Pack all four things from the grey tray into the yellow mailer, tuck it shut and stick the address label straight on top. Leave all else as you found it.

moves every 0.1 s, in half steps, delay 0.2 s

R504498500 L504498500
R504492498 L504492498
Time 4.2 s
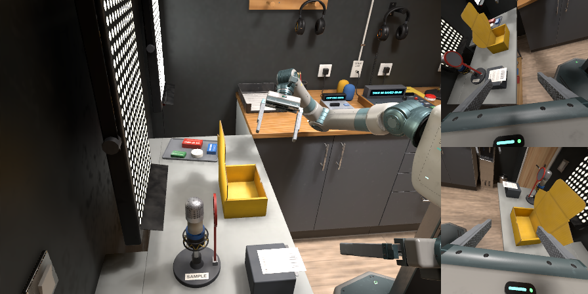C531 R554639504477557421403483517128e623659586 L585638370465568564594527523128e668645296

R502478498e498478500 L502480498e498482502
R502458498e498458500 L502460498e498464502
R502442500e498442500 L502442500e498446502
R504434500e498436502 L504434500e498438500
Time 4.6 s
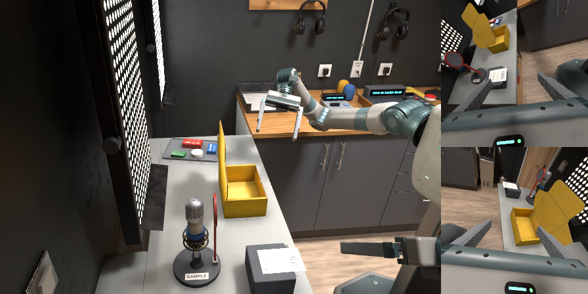C531 R554636504477557421403483517128e623657586 L585635370465568564594527523128e668642296

R504434500e496436502 L504434500e496438500
R504440500e498442500 L504442498e498444500
R502458498e502456498 L502458498e502458502
hold
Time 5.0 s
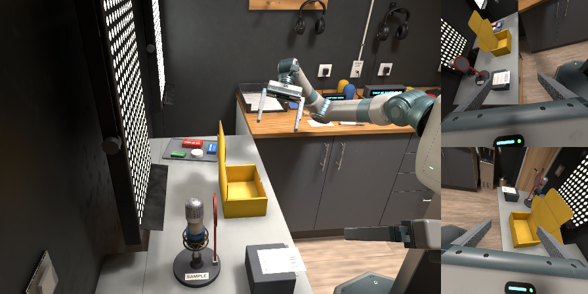C531 R554626504477557421403483517128e623646587 L585625371465568564594527523128e667632296

hold
R504496500
hold
hold
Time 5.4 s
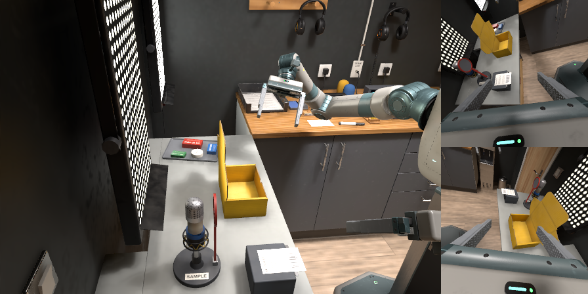C531 R554623504477557421403483517128e623644586 L585622370465568564594527523128e668629296

L504498500
hold
B500493493
B500480480
B500465465
B499453453
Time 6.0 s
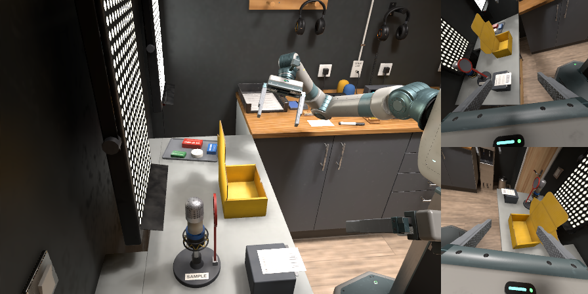C531 R554623507476557422403483518128e625644591 L584622372466568565594527522128e663629300

B499445444
B498441440
R506496498 B498442441
B498447446
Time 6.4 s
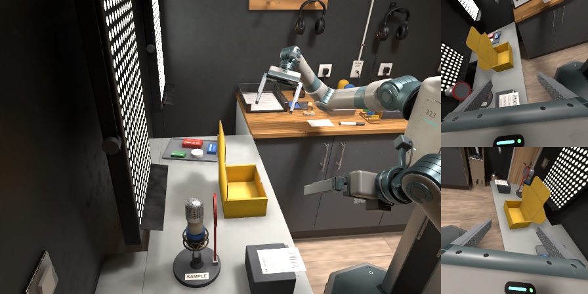C531 R555624548465557426407484532128e640644622 L566622411476568569596527508128e631629329

B499457454
B499469467
B500484482
hold
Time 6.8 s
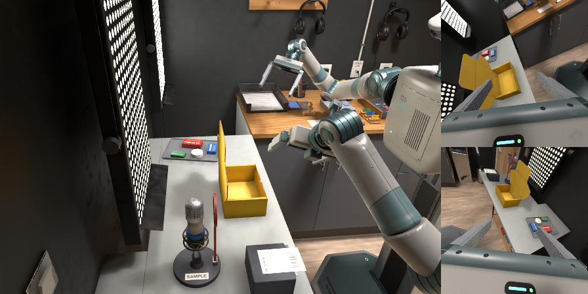C531 R564624589454557432412483545128e657643647 L554622453486569572596527493128e609629357

hold
hold
hold
hold
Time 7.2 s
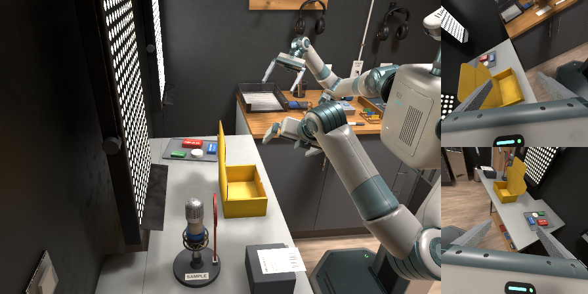C531 R566623592453557433413483547128e658643648 L553622455487568572596527492128e608629359

hold
hold
hold
hold
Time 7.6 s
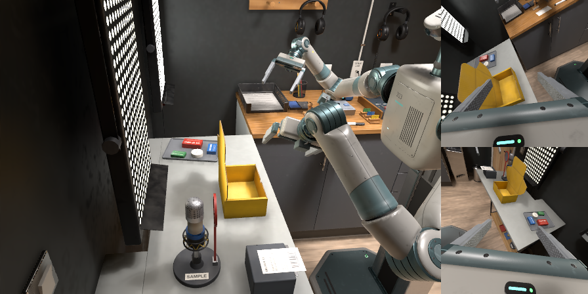C531 R566623593453557433413483547128e658644648 L553622457488568572596527491128e607629360

hold
hold
R500500500500502500497
R488510500500506498500
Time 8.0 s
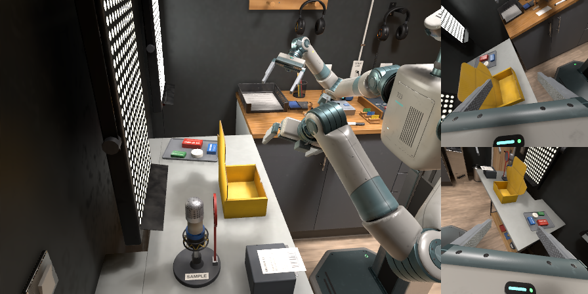C531 R566623593453557433413483547128e658644648 L553622456487568572596527492128e607629359

R470526502502514494494
R442550506502524488500
R418572512502536484494
R402586514502542482500
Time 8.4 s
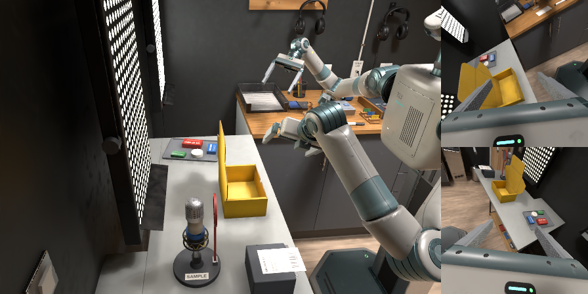C531 R563626593451558435415485551119e658643649 L553622456487568572596527492128e607629359

R398590516504546482494
R396592516504546482500
R398588514504546482492
R406574506504542486500
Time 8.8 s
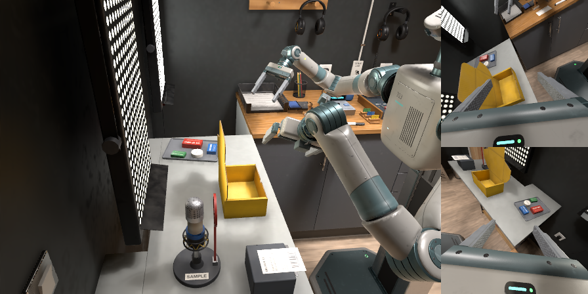C531 R547640596444565448428493569107e655638651 L553622456487568572596527492128e607629359

R416558500504536488500
R426546494502532490490e432478492
R428536486502530490500e416526470
R426526476502528490500e398574444
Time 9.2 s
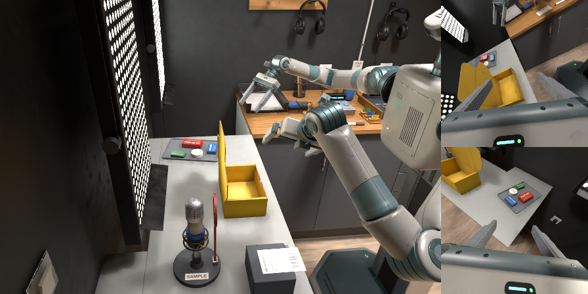C531 R531653597440571462444497583089e646629652 L553622456487568572596527492128e607629359

R422520466502528490491e384588426
R412518454502530488500e370580412
R400520446502536486491e356560400
R388520438504540484500e346542386
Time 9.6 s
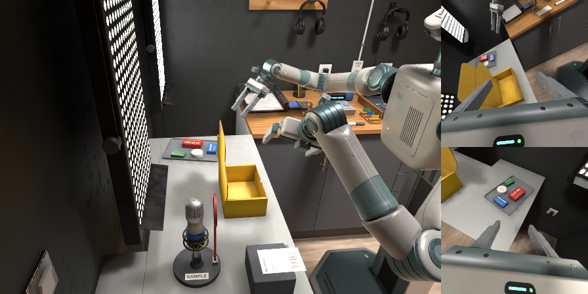C531 R518658594440575472458500591080e629641642 L553622456487568572596527491128e607629359

R382520434504542482500e342526374
R382518432504542482500e348512366
R382518432504542484500
R384518432504544484500
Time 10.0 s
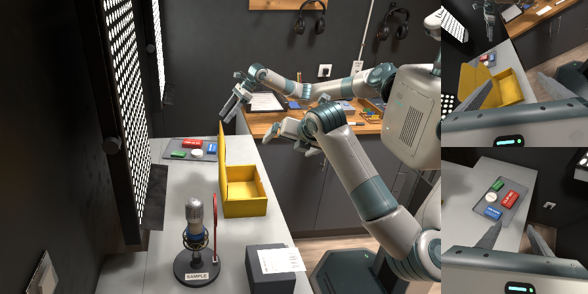C531 R500662584443581486479502598071e603646623 L553622456487568572596527492128e607629359

R384520434504544484500
R400516440504538486500
R420514452504530488500
R450508470502520492500
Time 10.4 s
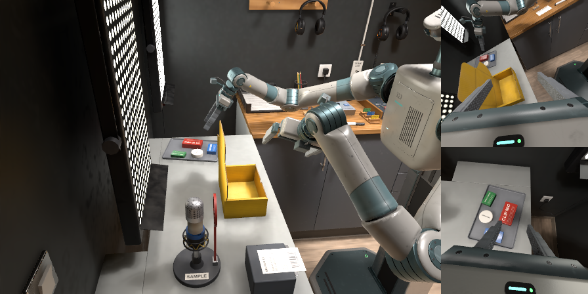C531 R480666573450587500504502600071e582642601 L553622456487568572596527492128e607629359

R476504486
hold
R500500500500502502500
hold
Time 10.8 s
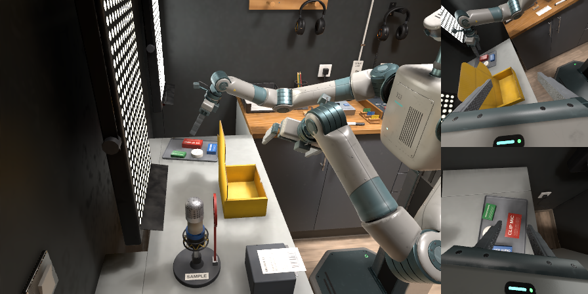C531 R471667568455589507515500599071e576638591 L553622456487568572596527492128e607629359

hold
R498512502
R496526502
R490548504
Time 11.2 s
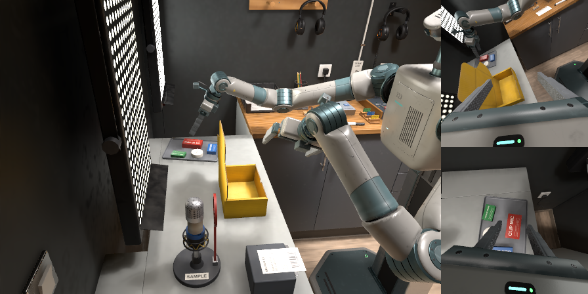C531 R471667568455589507516500599071e576638591 L553622456487568572596527492128e607629359

R488562504
R488566504
R492560502
R496548500
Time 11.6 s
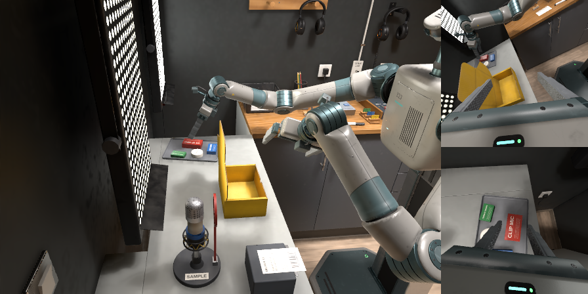C531 R469675569455589507516500599071e577641590 L553622456487568572596527492128e607629359

R500538500
R502524500
hold
hold
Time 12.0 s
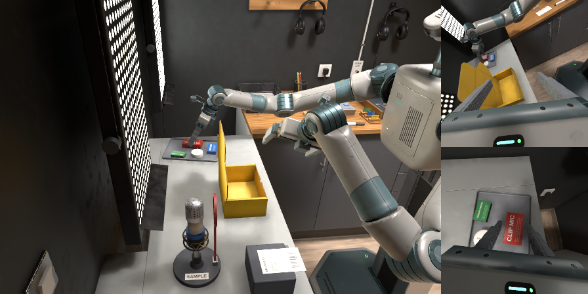C531 R467684569455589507516500599071e578644589 L553622456487568572596527492128e607629359

hold
R502496500500500500497
hold
R502498500500500500497
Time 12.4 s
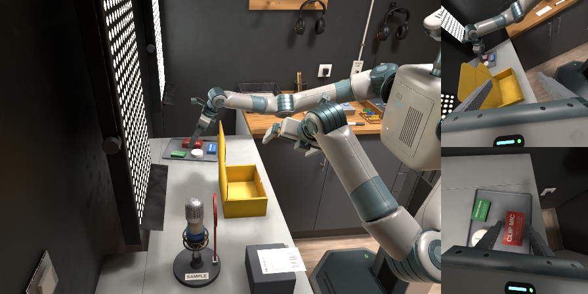C531 R468685569455589507515500599071e578644589 L553622456487568572596527492128e607629359

R502498500
R502498500500500500497
hold
R502496500500500500497
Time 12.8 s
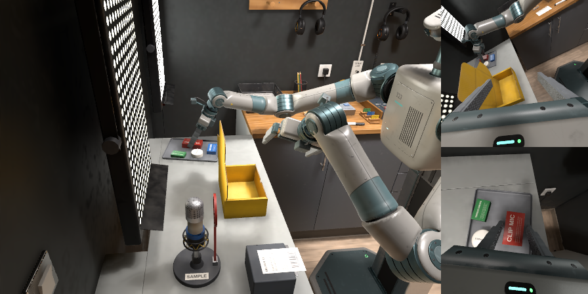C531 R467685569455589507516500599062e578644589 L553622456487568572596527492128e607629359

hold
R502498500500500500497
hold
R502498500500500502497
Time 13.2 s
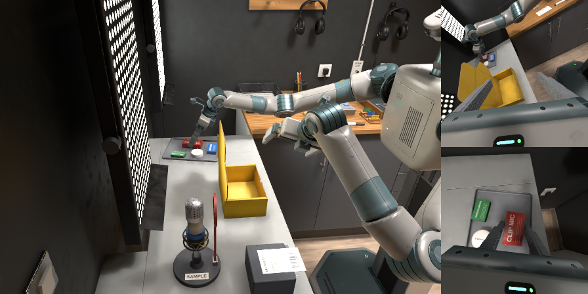C531 R467685569455589507516500599056e578644589 L553622456487568572596527492128e607629359

hold
R504496500500500500497
hold
R502496500500500500497
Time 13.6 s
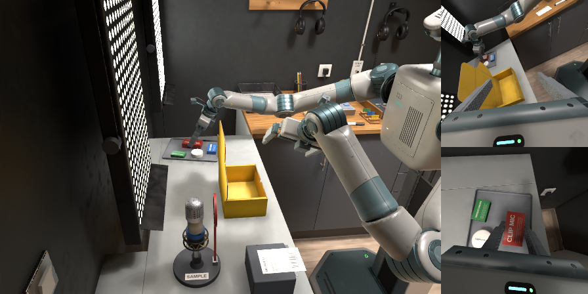C531 R467685569454589507515500599052e578644589 L553622456487568572596527492128e607629359

R502498500
hold
hold
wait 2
R504494500
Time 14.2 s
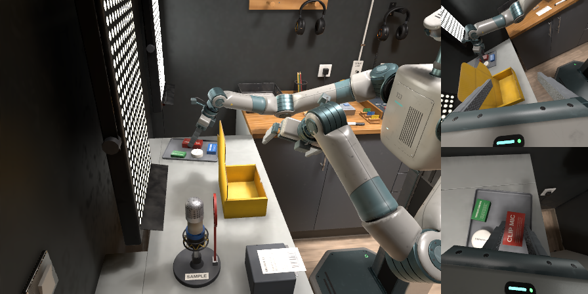C531 R467685569454589507515500599051e578644589 L553622456487568572596527492128e607629359

hold
hold
R504496500
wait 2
R504476500e494494490
R508456496
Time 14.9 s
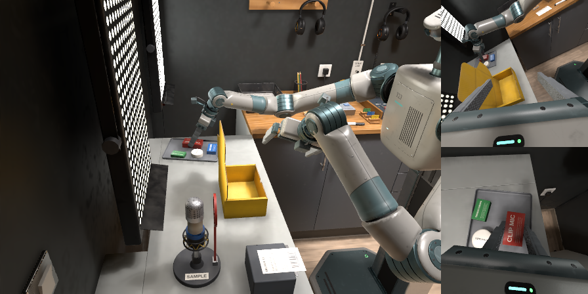C531 R468685569454589507515500599051e578644589 L553622456487568572596527492128e607629359

R528438474500498500500
R554434448500494500500
R578444422500492500500e508502520
R594458406500492500500e512506522
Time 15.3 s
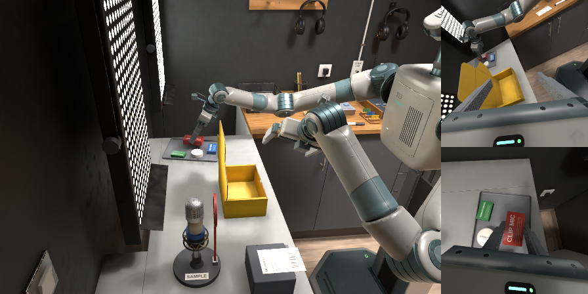C531 R471677566454589507514500599051e578643590 L553622456487568572596527492128e607629359

R600472398500492498500e508498522
R602478394498490498500e504490518
R602480394498490498500e498482514
R602482392498490498500e492474508
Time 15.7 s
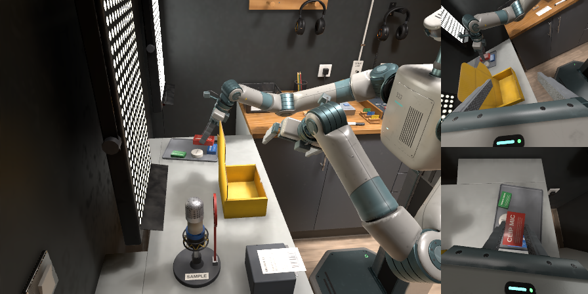C531 R486671550453588505510500600051e580644594 L553622456487568572596527492128e607629359

R600484388500490498500e484466498
R598484386500492498500e476462486
R594484384500492498500e470458474
R588484380498490498500e464454462
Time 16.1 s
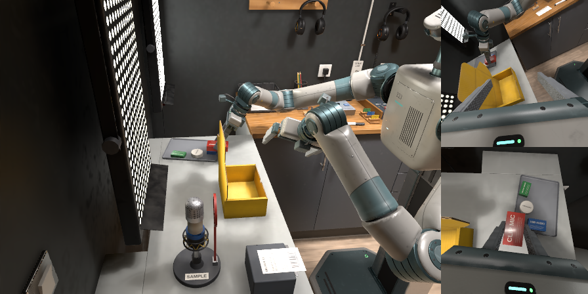C531 R501668531453588502504500600051e578639595 L553622456487568572596527492128e607629359

R578482376498490498500e460454444
R568482370498490498500e456452428
R554482364500490498500e454454410
R538482360500490498500e456458394
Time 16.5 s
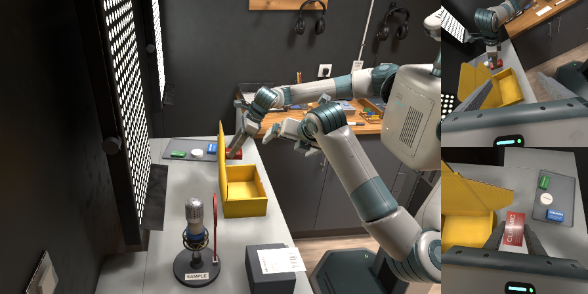C531 R514665511453588500499500600051e572632588 L553622456487568572596527492128e607629359

R528482356500492498500e458450388
R522480356498492498500e466456384
R518480356498492500500e474464380
R514480362498490500500
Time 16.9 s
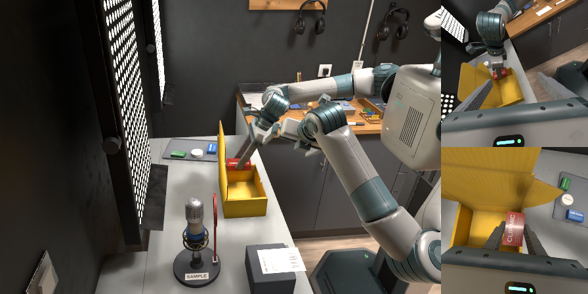C531 R519663487454589498495500600051e565624570 L553622456487568572596527492128e607629359

R512484384500492500500
R508486412500494500500
R506490446
R508490470502498502500
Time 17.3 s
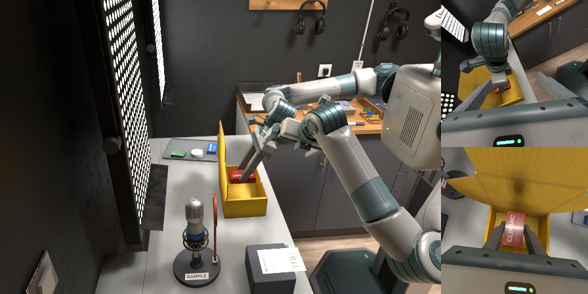C531 R520661468455589494490501600051e562621554 L553622454486568572596527493128e608629358

hold
hold
hold
hold
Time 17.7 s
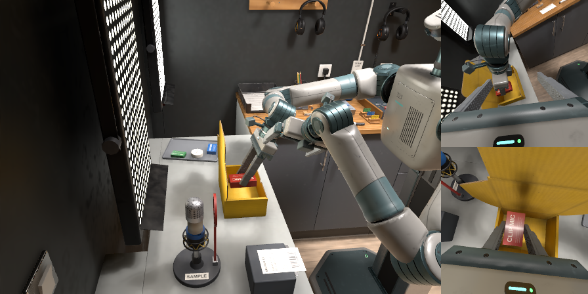C531 R520661465456589489488507599051e563622553 L553621454483568571596528496128e609628358

R508490492520504504500
R506496492524504504500
R502518490526504506500
R502528492
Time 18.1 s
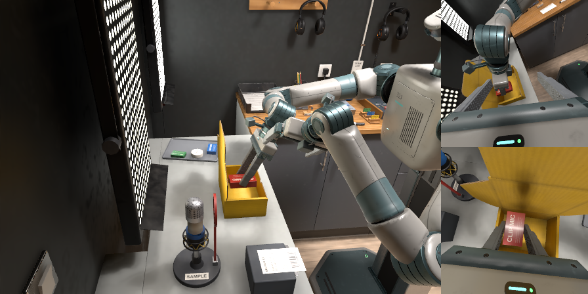C531 R520661464455589490488505599051e563622552 L553621453483568571596529496128e609628357

hold
R498512506
hold
hold
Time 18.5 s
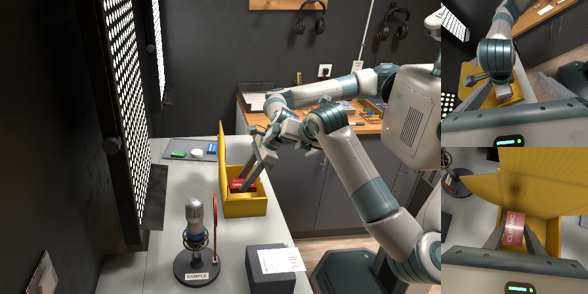C531 R520665462454589498489496599051e563621546 L553622456487568572596527492128e607629359

hold
hold
L498496488494496502494
L492492472486492502480
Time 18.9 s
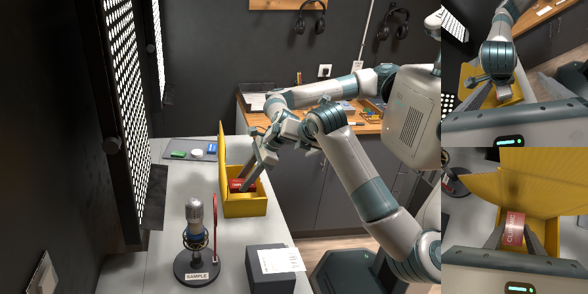C531 R520665463453588499490495599051e563621546 L553622456487568572596527492128e607629359

L474486448476486504500
R502498504 L456482434468480506467
R500504508496500498500 L436480430462476508500
R496516510492500496500 L424480432458472510465
